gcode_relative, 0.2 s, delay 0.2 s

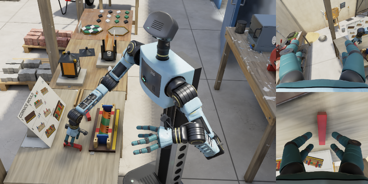R 531 -202 77, 16 -14 -98, 69 72 1, 49, tips 19 -32 131, 19 32 131, -19 32 131, -19 -32 131. L 388 368 579, 82 -52 -24, -57 -75 -33, 112, tips 19 66 131, 19 -66 131, -19 -66 131, -19 66 131. Base. Camera 748 982 1368, -39 -68 -62, -88 47 3

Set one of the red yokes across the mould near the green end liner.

T1 G91 G1 X0.2 Y-0.2 Z-0.4 A0.0 B0.0 C0.0 S49.2
